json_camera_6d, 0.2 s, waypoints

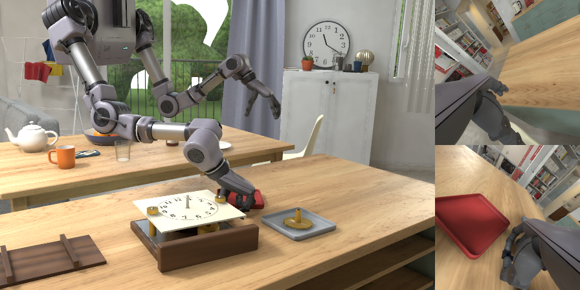R 55 188 1163, -1 97 24, 97 -5 22, 4, tips 15 32 108, 22 58 109, 5 45 63, -12 43 55, -28 40 51. L 172 -118 1698, -2 97 23, -95 -9 29, 96, tips 15 12 123, 26 -105 124, 5 -106 125, -16 -106 122, -40 -102 103. Base. Camera 1301, 2 -97 -23
{"right": {"position": [0.055, 0.188, 1.163], "rotation": [-0.230, -0.233, 0.945, 0.973, -0.047, 0.225], "gripper": 0.004, "thumb": [0.015, 0.032, 0.108], "index": [0.022, 0.058, 0.109], "middle": [0.005, 0.045, 0.063], "ring": [-0.012, 0.043, 0.055], "little": [-0.028, 0.040, 0.051]}, "left": {"position": [0.172, -0.118, 1.698], "rotation": [-0.304, 0.214, -0.928, -0.952, -0.092, 0.291], "gripper": 0.096, "thumb": [0.015, 0.012, 0.123], "index": [0.026, -0.105, 0.124], "middle": [0.005, -0.106, 0.125], "ring": [-0.016, -0.106, 0.122], "little": [-0.040, -0.102, 0.103]}, "base": [0.000, 0.000, 0.000]}

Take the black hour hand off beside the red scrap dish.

{"right": {"position": [0.055, 0.188, 1.163], "rotation": [-0.229, -0.233, 0.945, 0.973, -0.046, 0.225], "gripper": 0.000, "thumb": [0.016, 0.035, 0.107], "index": [0.022, 0.055, 0.108], "middle": [0.005, 0.045, 0.063], "ring": [-0.012, 0.043, 0.055], "little": [-0.028, 0.040, 0.051]}, "left": {"position": [0.172, -0.118, 1.699], "rotation": [-0.304, 0.214, -0.928, -0.952, -0.092, 0.291], "gripper": 0.096, "thumb": [0.015, 0.012, 0.123], "index": [0.026, -0.105, 0.124], "middle": [0.005, -0.106, 0.125], "ring": [-0.016, -0.106, 0.122], "little": [-0.040, -0.102, 0.103]}, "base": [0.000, 0.000, 0.000]}
